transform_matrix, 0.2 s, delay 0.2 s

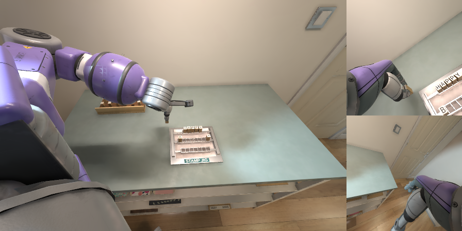R 440 -261 317, 0 0 -100, 100 0 0, 96, tips 15 -12 123, 21 106 124, 4 106 125, -13 107 122. L 386 348 113, 1 0 -100, -65 -76 0, 3, tips 15 -34 124, 16 -58 126, 6 -44 63, -10 -42 56. Base. Head 46 47. Camera 144 57 526, 47 49 -74, 72 -69 0
right matrix: 0.001 1.000 0.001 0.440 1.000 -0.001 0.000 -0.261 0.000 0.001 -1.000 0.317; gripper: 0.096; thumb: 0.015 -0.012 0.123; index: 0.021 0.106 0.124; middle: 0.004 0.106 0.125; ring: -0.013 0.107 0.122
left matrix: 0.759 -0.651 0.007 0.386 -0.651 -0.759 0.000 0.348 0.005 -0.004 -1.000 0.113; gripper: 0.003; thumb: 0.015 -0.034 0.124; index: 0.016 -0.058 0.126; middle: 0.006 -0.044 0.063; ring: -0.010 -0.042 0.056
base: 0.000 0.000 0.000
head: 0.804 0.828

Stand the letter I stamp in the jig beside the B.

right matrix: 0.000 1.000 0.000 0.441 1.000 0.000 0.001 -0.261 0.001 0.000 -1.000 0.317
left matrix: 0.752 -0.660 0.004 0.399 -0.660 -0.752 -0.007 0.267 0.007 0.003 -1.000 0.101; gripper: 0.000; thumb: 0.016 -0.042 0.122; index: 0.017 -0.050 0.122; ring: -0.010 -0.042 0.057
head: 0.802 0.828
